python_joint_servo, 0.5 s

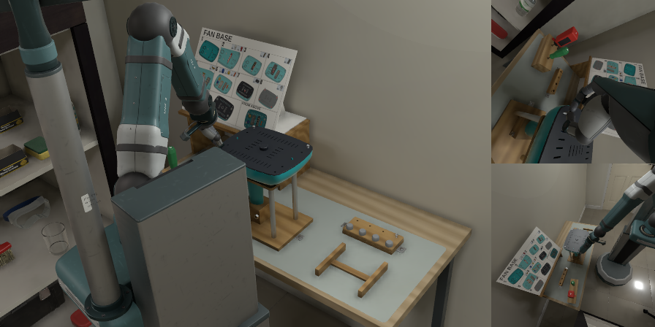R joints 53 27 121 -6 -45, 367 -423 293, -25 -38 -89, 94 -30 -14, 0, tips 18 34 107, 20 53 108, 7 45 63. Torso joints 716. Base. Camera -866 448 1194, 66 -52 -54, -65 -76 -7
arm.servo_j([0.918, 0.479, 2.109, -0.103, -0.793])
arm.gripper.move(0.000)
arm.move_thumb(0.018, 0.034, 0.107)
arm.move_index(0.020, 0.053, 0.108)
arm.move_middle(0.007, 0.045, 0.063)
torso.move(0.716)
base.move(0.000, 0.000, 0.000)

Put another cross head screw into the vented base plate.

arm.servo_j([0.916, 0.487, 2.109, -0.110, -0.792])
arm.move_thumb(0.019, 0.041, 0.103)
arm.move_index(0.021, 0.046, 0.104)
